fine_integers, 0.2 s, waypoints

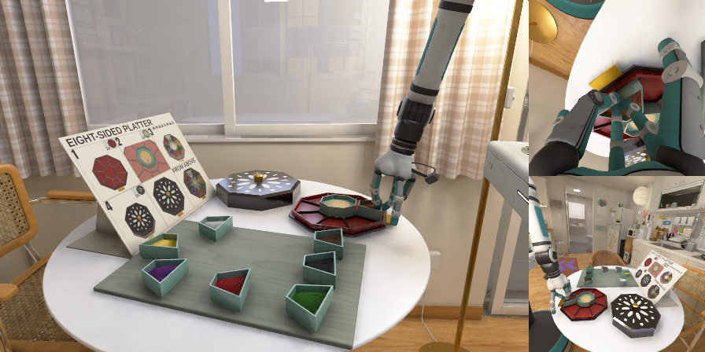R 359 -186 778, 23 5 -97, 97 -2 23, 0, tips 0 -6 145, 90 -29 145, 6 7 147, -5 7 146, -89 -29 146. Base. Camera 385 729 1138, 30 -91 -30, -95 -30 -2
35944,-18649,77788,21365,21032,2971,0,0,-577,14485,8950,-2924,14477,610,663,14738,-495,652,14627,-8910,-2933,14552,0,0,0

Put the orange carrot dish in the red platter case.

35943,-18654,77765,21367,21026,2976,2215,100,1924,12564,9037,-2940,14459,-897,-1240,13032,1202,-1948,12130,-8945,-2919,14503,2,5,4
